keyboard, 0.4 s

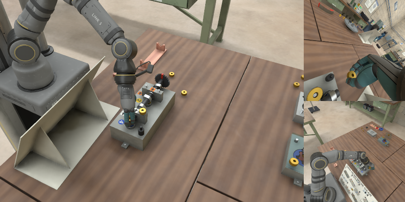R -64 626 555, 0 100 0, 1 0 -100, 18, tips 12 23 104, 18 53 105, 4 54 105. Base. Camera 1635, 0 70 71, 100 0 0

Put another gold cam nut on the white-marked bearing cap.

> a9 f16 w67 q1 x15
